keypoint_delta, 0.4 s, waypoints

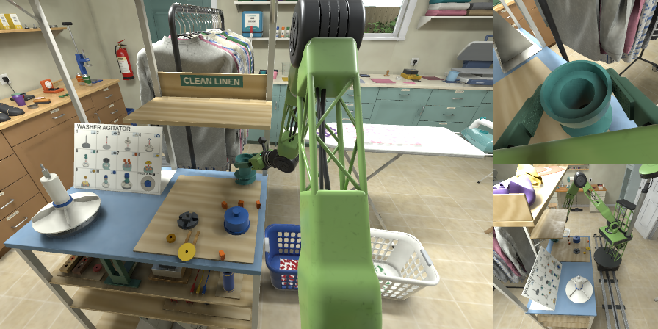R -13 547 868, -70 42 58, 64 0 77, 89. Base. Head -17 33. Camera 667, 0 55 84, 100 0 0

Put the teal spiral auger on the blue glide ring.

R495450444509500515501500496 B500500500
